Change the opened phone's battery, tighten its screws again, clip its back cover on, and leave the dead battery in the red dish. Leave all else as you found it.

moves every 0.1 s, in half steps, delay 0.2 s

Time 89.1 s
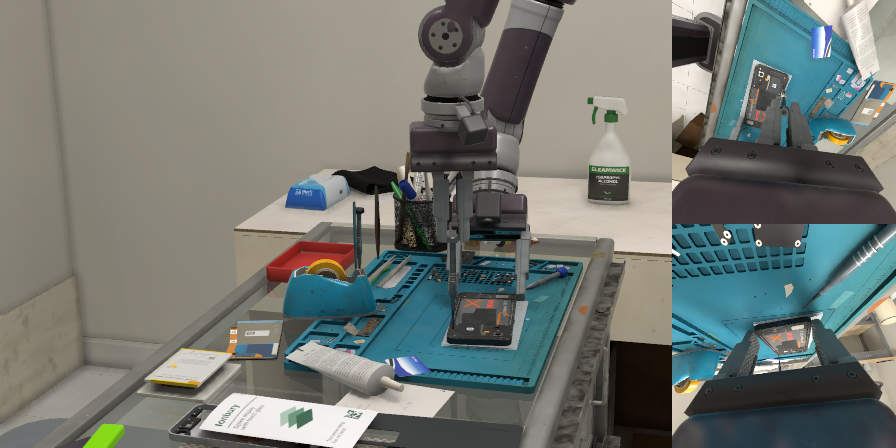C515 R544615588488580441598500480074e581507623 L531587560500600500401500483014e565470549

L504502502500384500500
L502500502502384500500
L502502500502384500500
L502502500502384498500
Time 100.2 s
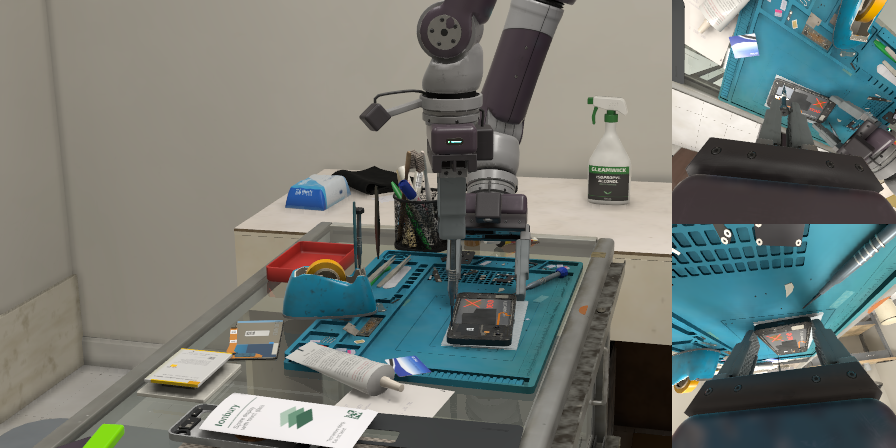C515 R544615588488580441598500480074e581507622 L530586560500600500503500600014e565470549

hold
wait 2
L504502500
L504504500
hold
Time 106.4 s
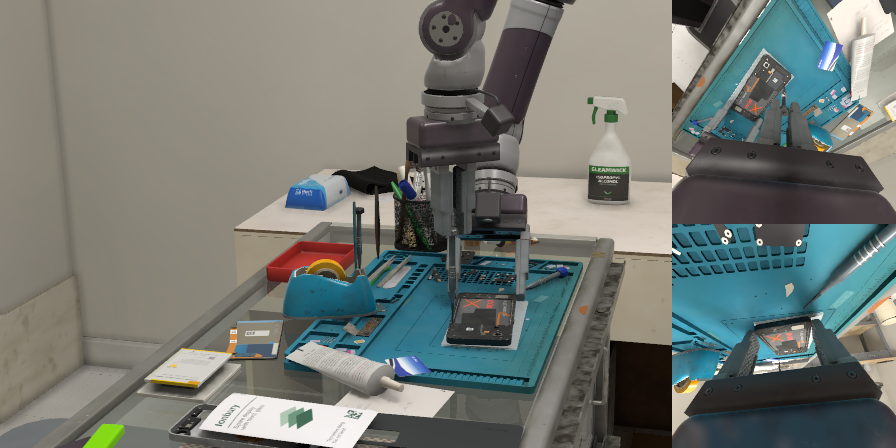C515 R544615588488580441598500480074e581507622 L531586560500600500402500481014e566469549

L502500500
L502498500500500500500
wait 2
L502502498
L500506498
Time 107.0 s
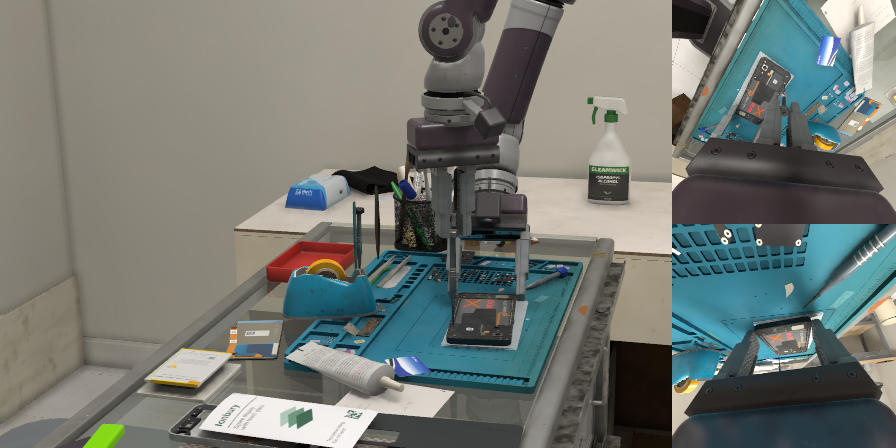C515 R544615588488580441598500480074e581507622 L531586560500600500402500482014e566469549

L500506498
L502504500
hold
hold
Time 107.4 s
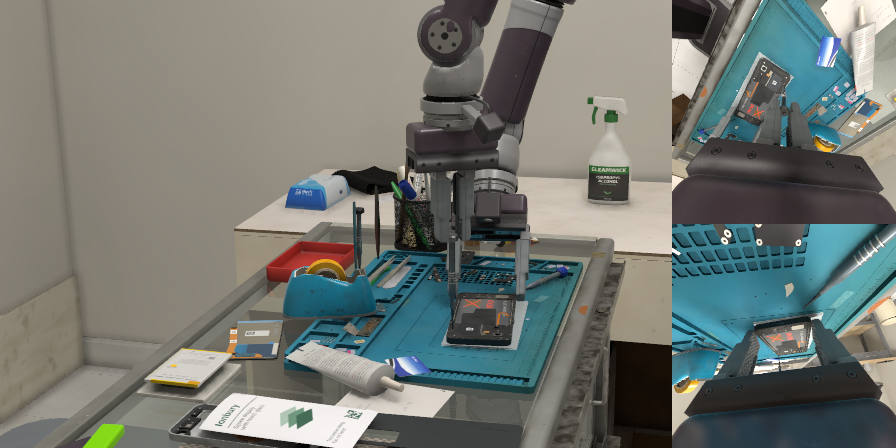C515 R544615588488580441598500480074e581507622 L531587560500600500402500482014e565470549

L502500500
hold
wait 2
L502500500500508500500
L502500500500540500500
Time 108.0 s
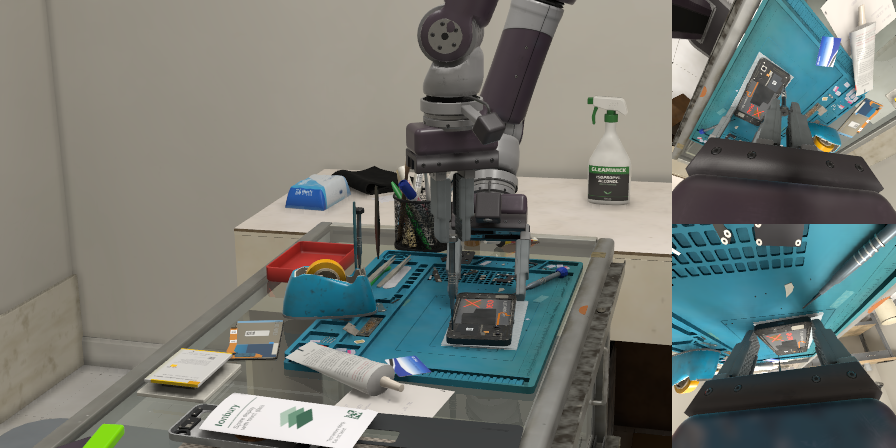C515 R544615588488580441598500480074e581507622 L531587560500600500402500482014e565470549

L502500500500574500500
L504500500500592502500
L504500500500596502500
L502500500500598500500
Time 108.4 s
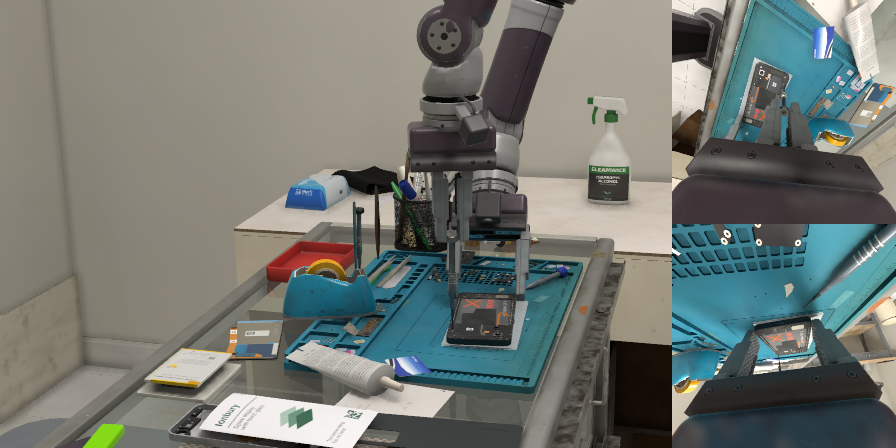C515 R544615588488580441598500480074e581507622 L531587560501600500402501517014e565470549

L502500500500598500500
L502500500500596500500
L504500500500596500500
L504500500500596500500
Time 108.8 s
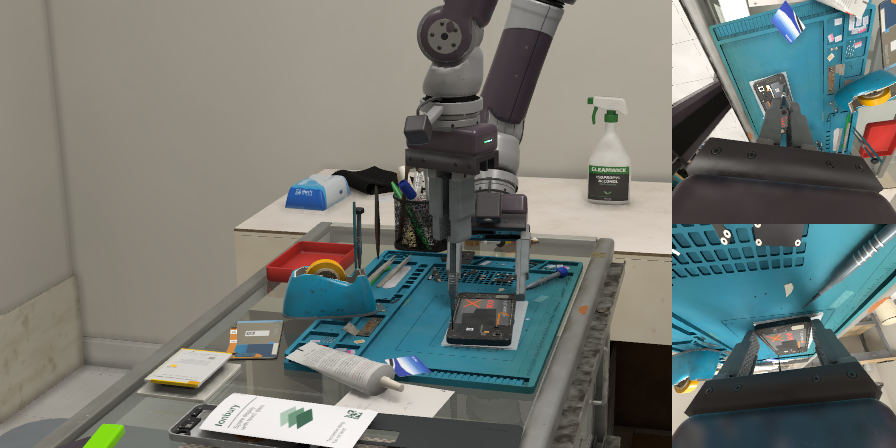C515 R544615588488580441598500480074e581507622 L531587560500600500436500577014e565470549

L504500500500584500500
L502500500500516500500
L502500500500440500500
L502500500500400500500
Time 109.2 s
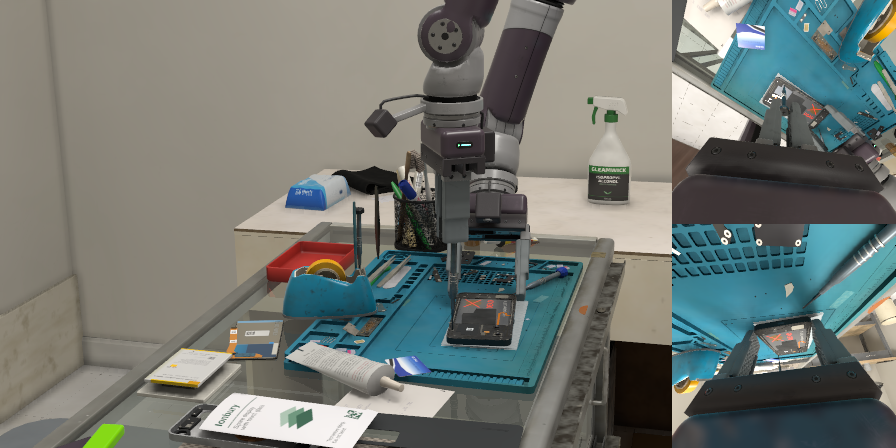C515 R544615588488580441598500480074e581507622 L531587560500600500491500600014e565470549

L502500500500394500500
L502500500500392500500
L502500500500392500500
L502500500500392500500
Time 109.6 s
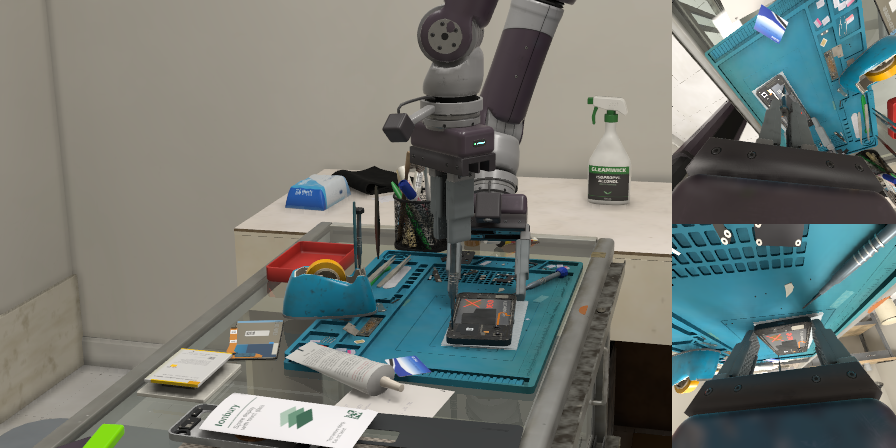C515 R544615588488580441598500480074e581507622 L531587560500600500431500572014e565470549

L502500500500392500500
L502500500500392500500
L502500500500392500500
L502500500500392500500
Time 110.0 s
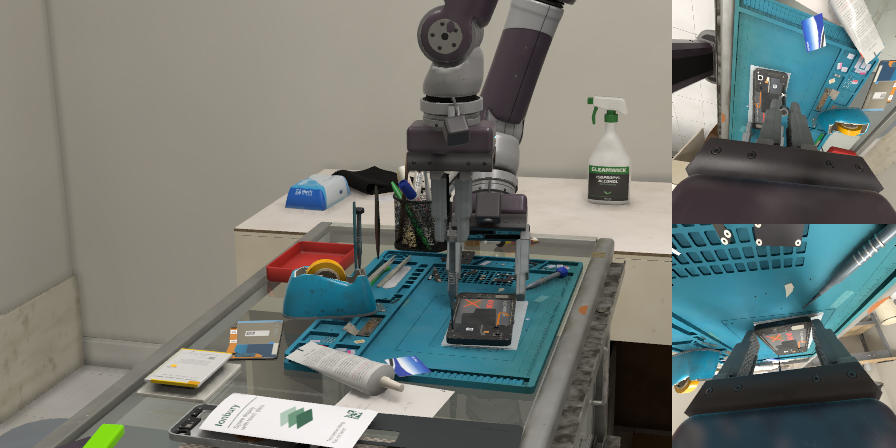C515 R544615588488580441598500480074e581507622 L531587560500600500400500504014e565470549

L502500500500392500500
L502500500500392500500
L504500500500392500500
L504500500500394500500
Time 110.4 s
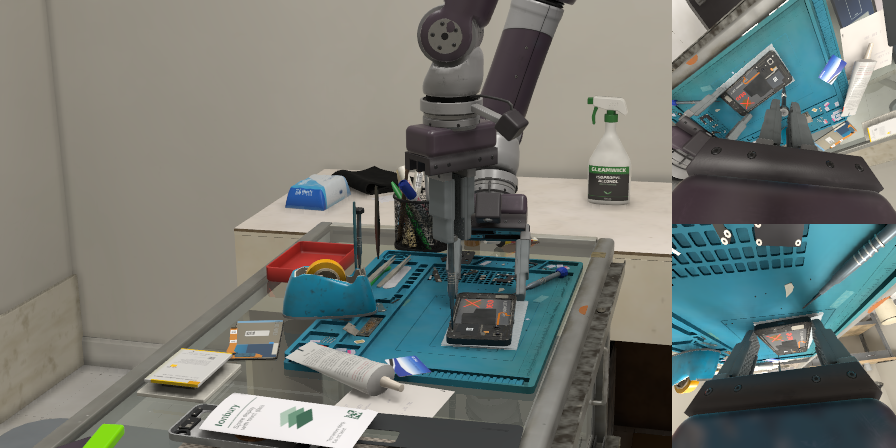C515 R544615588488580441598500480074e581507622 L531587560500600500426500433014e565470549

L502500500500394500500
L502500500500392500500
L502502498500392500500
L502502498500392500500
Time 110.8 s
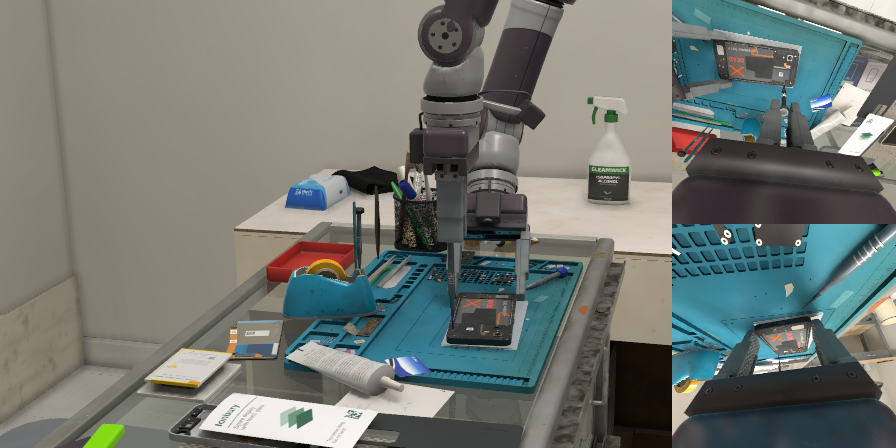C515 R544615588488580441598500480074e581507622 L531587560500600500492500400014e565470549

L502500500500400500500
L504500500500436500500
L504500500500474500500
hold
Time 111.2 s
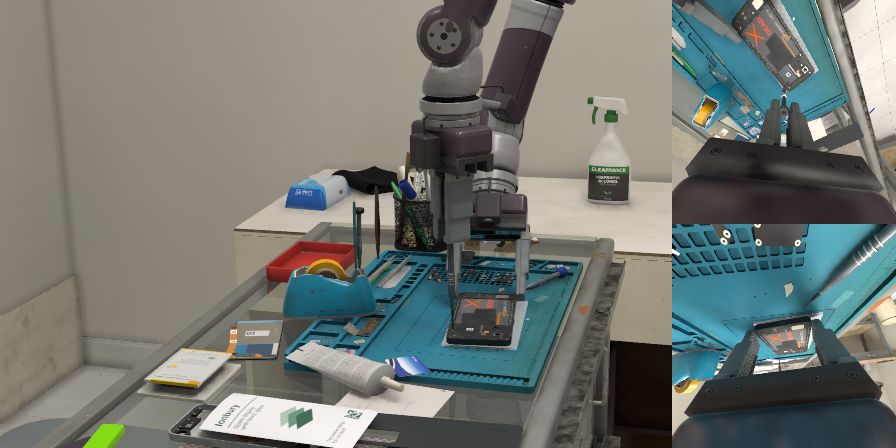C515 R544615588488580441598500480074e581507622 L530587560500600500560500420014e565470549

hold
hold
L504498500
hold
L504498498
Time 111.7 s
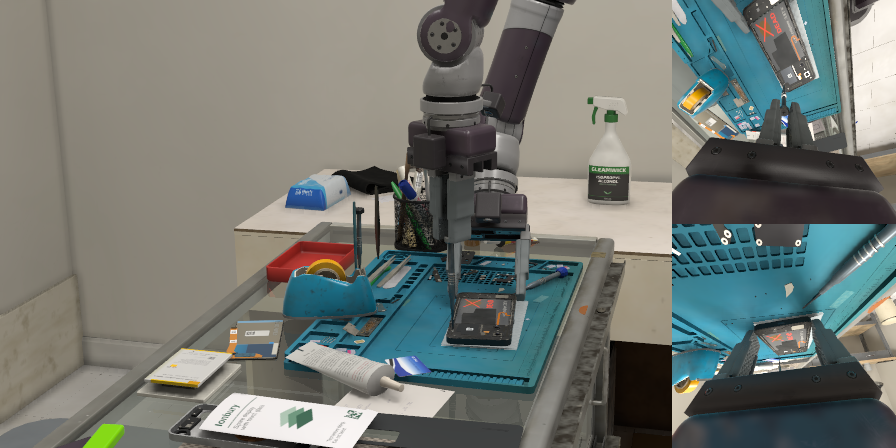C515 R544615588488580441598500480074e581507622 L531587560500600500564500423014e565470549

L506498499
L510498499
L510496499
L508496499
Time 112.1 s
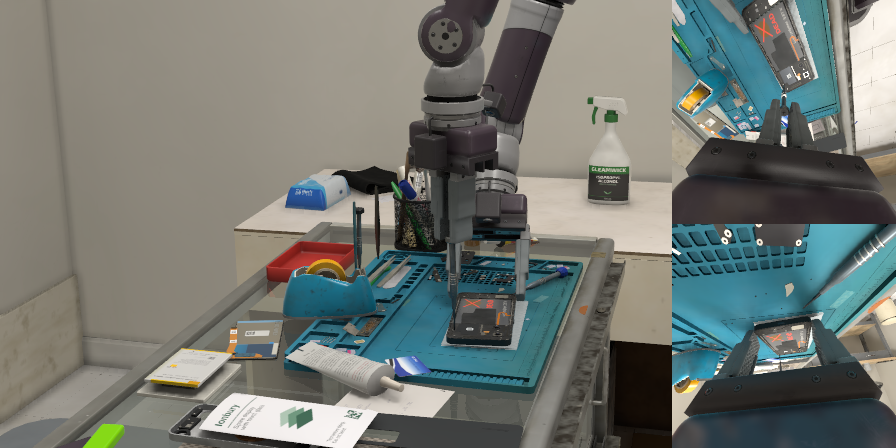C515 R544615588488580441598500480074e581507622 L531587559501600500564500423014e565470549

L506494501
L506494501
L504494500
hold
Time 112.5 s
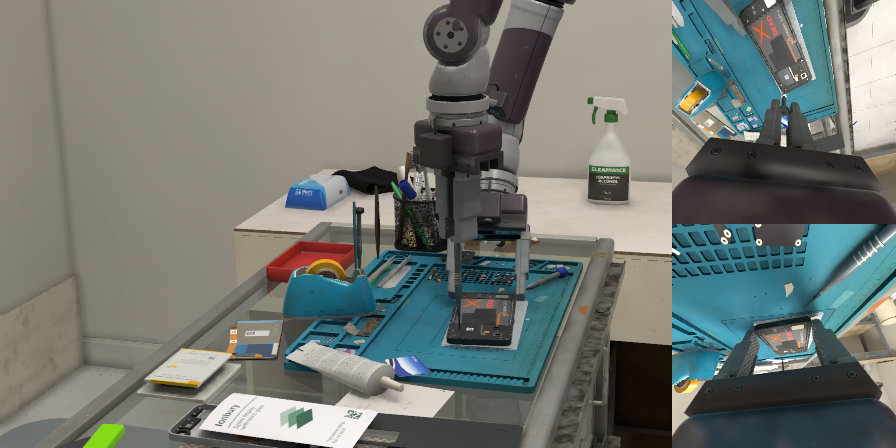C515 R544615588488580441598500480074e581507622 L532587559501600500564500423014e566469549

hold
hold
L502496500500546500500
L502492498500594500500
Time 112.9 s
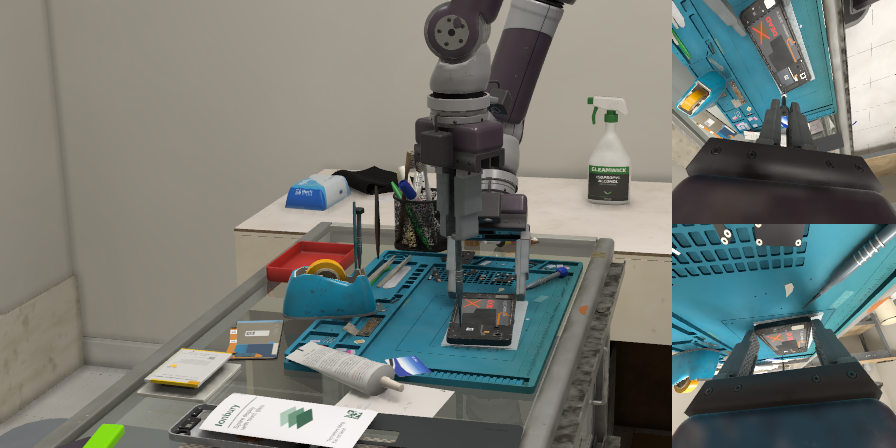C515 R544615588488580441598500480074e581507622 L533586559501600500564500423014e566469549

L500492496500616500500
L501496494500616500500
L501498494500618500500
L501498492500618500500
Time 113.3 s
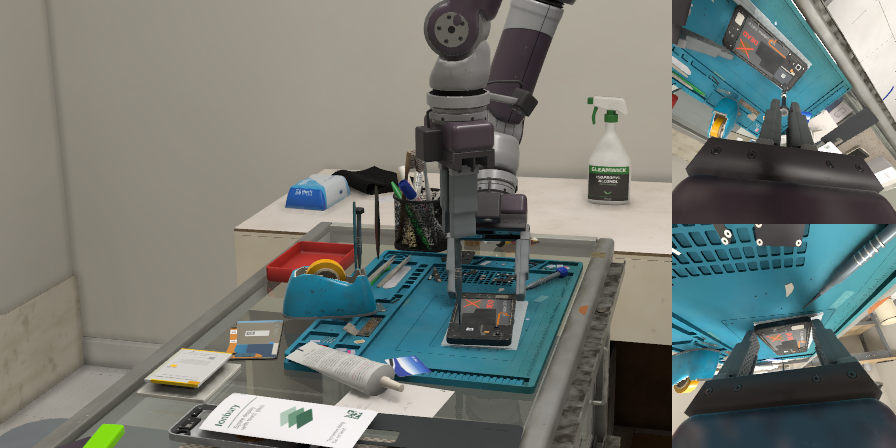C515 R544615588488580441598500480074e581507622 L532585559501600500506500400014e566468548

L499496492500616502500
L499498492500616502500
L501500492500618500500
L501500494498618500500
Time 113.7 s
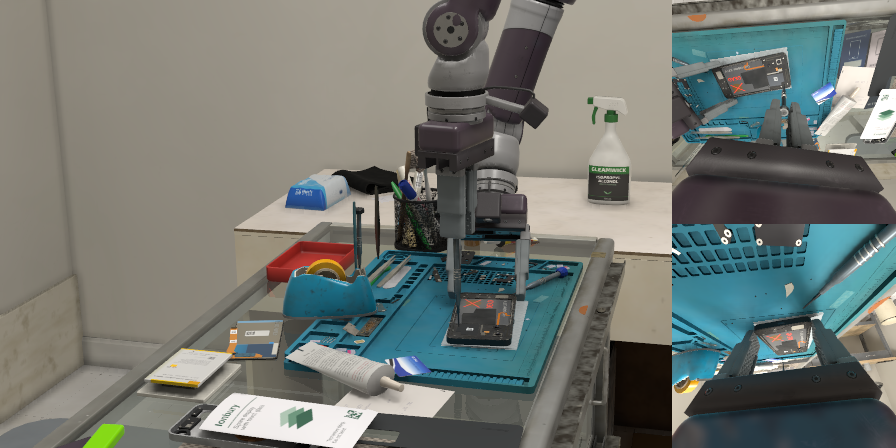C515 R544615588488580441598500480074e581507622 L532585557500600500429500430014e566468547

L498500496498618502500
L500500498500618502500
L502500498500618500500
L502498498500618500500
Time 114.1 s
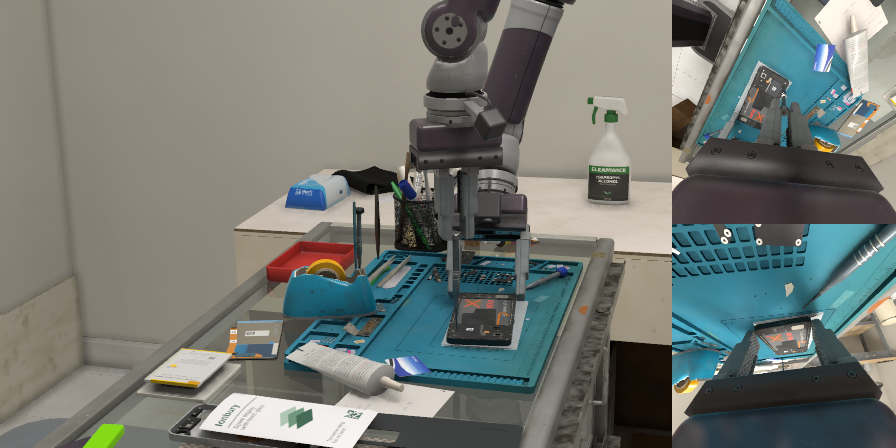C515 R544615588488580441598500480074e581507622 L531586556500600500400500508014e566469547

L502498500500618500500
L502498500500616502500
L502498500500616502500
L502498500500610500500
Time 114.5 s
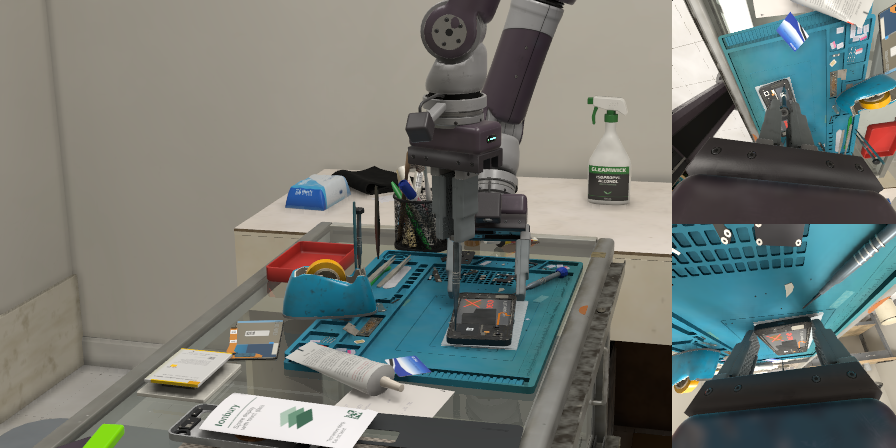C515 R544615588488580441598500480074e581507622 L531586556501600500440500580014e565469547

L502498500500570500500
L502500500500526500500
L502502500
L502502502500502500500
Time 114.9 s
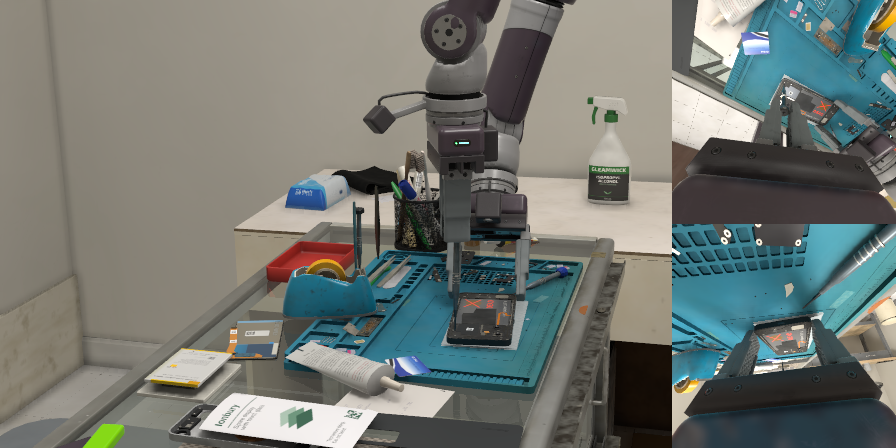C515 R544615588488580441598500480074e581507622 L531586556500600500498500600014e565469547

hold
hold
hold
L502500500
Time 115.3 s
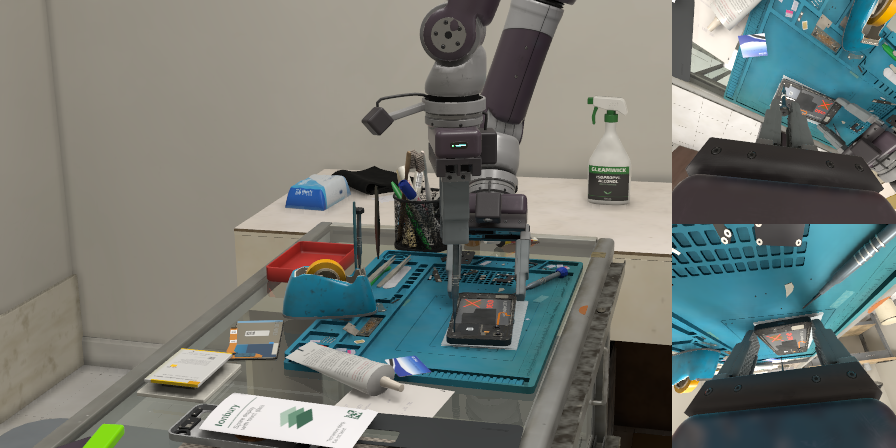C515 R544615588488580441598500480074e581507622 L531587556500600500500500600014e565469547

L502504502
L502506502
L504506502
L504502500
hold
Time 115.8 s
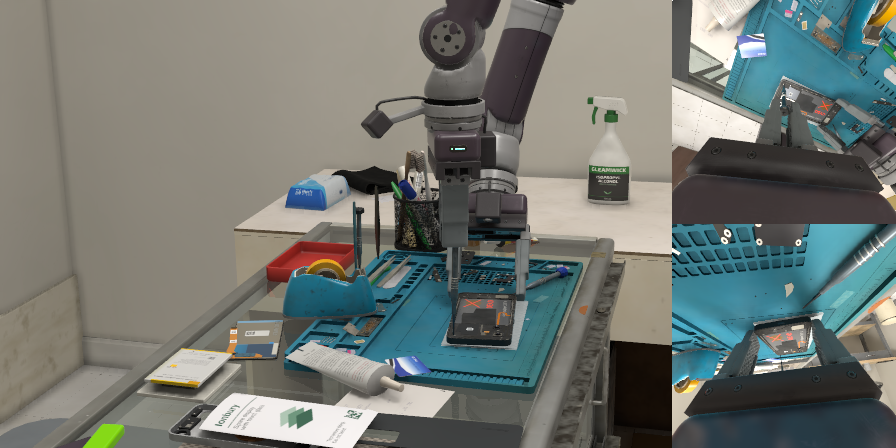C515 R544615588488580441598500480074e581507622 L531588556500600500500500600014e564470547

hold
hold
hold
hold
